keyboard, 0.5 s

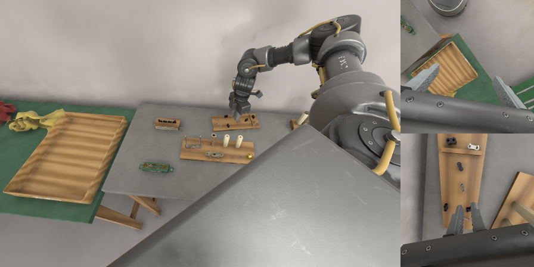R 178 620 540, 0 100 0, 39 0 -92, 16. L -573 254 84, 0 100 0, -82 0 -57, 110. Head -35 55. Camera 698, 0 82 57, 100 0 0

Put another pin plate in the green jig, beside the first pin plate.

R> d22 f26 w13 q3
